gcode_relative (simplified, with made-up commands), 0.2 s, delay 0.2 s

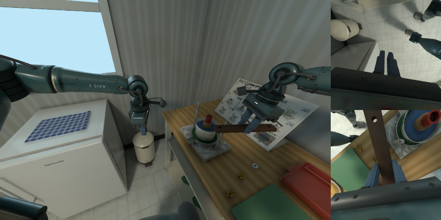R 484 -240 1093, -3 17 -98, 99 16 -1, 31. L 441 163 1044, 1 1 -100, -99 -16 -1, 8. Base. Head 10 34. Camera 116 15 1393, 81 14 -56, 17 -99 0

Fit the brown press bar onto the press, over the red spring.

T1 G91 G1 X34.1 Y16.7 Z4.5 A0.3 B-0.2 C-14.5 S0.3
T2 G91 G1 X0.0 Y0.0 Z0.0 A0.0 B0.0 C0.0 S8.9
